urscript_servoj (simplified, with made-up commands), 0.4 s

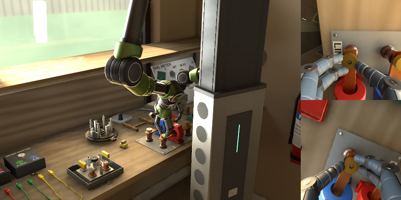R joints -30 -16 91 13 -39 159, 342 -58 72, -4 -4 -100, -73 -69 5, 17, tips 0 -19 144, 12 14 145, -12 18 147. L joints -66 -30 100 -40 -66 -87, 202 89 72, -5 -1 -100, 98 19 -5, 15, tips 0 16 143, 12 -21 147, -12 -11 144. Torso joints 834. Base. Camera -911 766 702, 83 -45 -33, -48 -88 -1
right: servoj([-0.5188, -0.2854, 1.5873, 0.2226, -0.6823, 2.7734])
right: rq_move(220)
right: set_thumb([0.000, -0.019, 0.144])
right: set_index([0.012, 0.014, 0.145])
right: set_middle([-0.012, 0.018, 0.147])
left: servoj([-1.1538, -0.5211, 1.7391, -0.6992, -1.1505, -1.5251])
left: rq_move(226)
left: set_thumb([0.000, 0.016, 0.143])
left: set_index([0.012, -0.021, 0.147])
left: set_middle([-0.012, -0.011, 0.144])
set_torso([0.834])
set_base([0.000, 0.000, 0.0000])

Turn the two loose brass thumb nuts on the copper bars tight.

right: servoj([-0.4915, -0.2814, 1.5854, 0.3535, -0.7289, 2.5488])
right: rq_move(212)
right: set_thumb([0.000, -0.021, 0.144])
right: set_index([0.012, 0.017, 0.145])
right: set_middle([-0.012, 0.021, 0.147])
left: servoj([-1.1508, -0.5295, 1.7447, -0.7006, -1.1523, -1.5287])
left: rq_move(255)
left: set_thumb([0.000, -0.007, 0.132])
left: set_index([0.012, 0.011, 0.131])
left: set_middle([-0.012, -0.002, 0.140])
set_base([0.000, 0.000, 0.0002])
